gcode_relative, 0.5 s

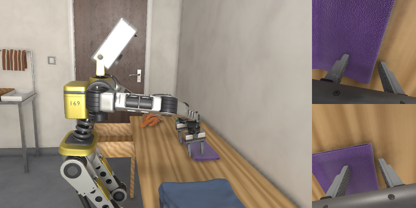R 560 -51 800, 17 1 -99, -99 -4 -17, 59. L 554 139 797, 18 0 -98, -98 -3 -18, 62. Base. Camera 167 -1209 1363, 13 96 -24, 99 -12 5

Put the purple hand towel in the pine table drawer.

T1 G91 G1 X0.4 Y-0.4 Z-4.2
T2 G91 G1 X1.6 Y0.0 Z-7.0
